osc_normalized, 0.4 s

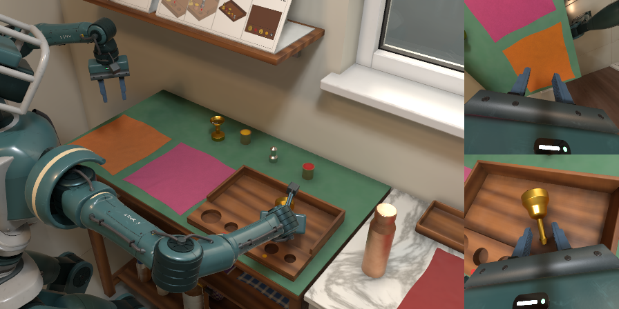R 450 -505 30, 60 36 -71, 51 -86 0, 40. L 430 101 210, 1 0 -100, -78 62 -1, 44. Base. Camera -374 -1018 983, 62 51 -60, 63 -78 -2

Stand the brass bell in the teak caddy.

[0.019, 0.010, -0.021, 0.000, 0.000, 0.000, 1.00, 0.000, 0.000, 0.000, 0.000, 0.000, 0.000, 0.19, 0.000, 0.000, 0.000]
